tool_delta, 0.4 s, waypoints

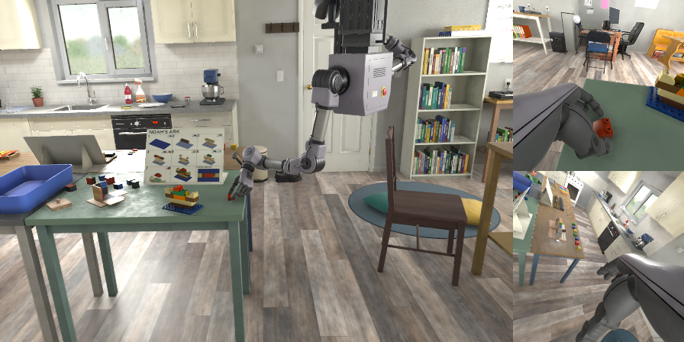R 485 103 2184, 0 100 0, -75 0 66, 96, tips 15 -12 123, 26 105 124, 5 106 125, -16 106 122, -40 102 103. L -135 649 1621, -62 78 -13, -33 -10 94, 25, tips 15 -18 124, 23 -73 126, 5 -43 74, -11 -40 66, -27 -37 59. Base. Camera 668, -1 31 95, 100 3 0

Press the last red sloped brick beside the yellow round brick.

R500500500 L496499505500500500491t500495500i499508500m500500500r500500500l500500500 B500500500
